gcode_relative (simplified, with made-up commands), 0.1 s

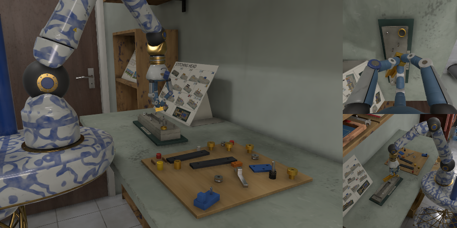R 448 161 140, 2 -1 -100, -83 56 -3, 7, tips 0 -8 144, 13 3 146, -10 7 147. Base. Camera 39 -784 351, 42 87 -24, 90 -44 -1

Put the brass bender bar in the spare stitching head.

G91 G1 X6.9 Y21.8 Z1.3 A-0.3 B-0.1 C7.1 S5.3
